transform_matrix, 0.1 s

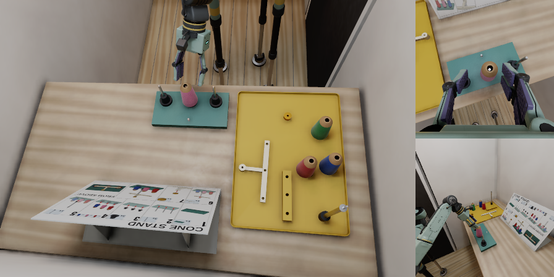R 564 -257 157, 46 -26 -85, -50 -87 0, 64. Base. Camera 1083 -177 938, -37 -6 -93, 12 99 -11
matrix: 0.732 -0.499 0.464 0.564 -0.423 -0.867 -0.264 -0.257 0.534 -0.003 -0.845 0.157; gripper: 0.064
base: 0.000 0.000 0.000

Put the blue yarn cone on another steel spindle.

matrix: 0.736 -0.474 0.483 0.584 -0.400 -0.880 -0.254 -0.226 0.546 -0.006 -0.838 0.167; gripper: 0.056
